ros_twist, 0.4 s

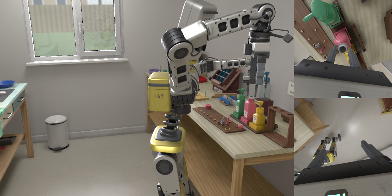R 302 -354 1331, 0 0 -100, 0 -100 0, 110. L 450 455 1052, 0 0 -100, 96 -29 0, 36. Base. Camera 105 -1325 1534, -18 94 -28, 98 18 -1

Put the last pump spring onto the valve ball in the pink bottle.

right_twist: {linear: {x: 0.000, y: 0.000, z: 0.000}, angular: {x: 0.00, y: 0.00, z: 0.00}}
right_gripper: {position: 0.110}
left_twist: {linear: {x: -0.074, y: -0.022, z: 0.033}, angular: {x: 0.00, y: 0.02, z: 0.08}}
left_gripper: {position: 0.036}
cmd_vel: {linear: {x: 0.000, y: 0.000}, angular: {z: 0.000}}
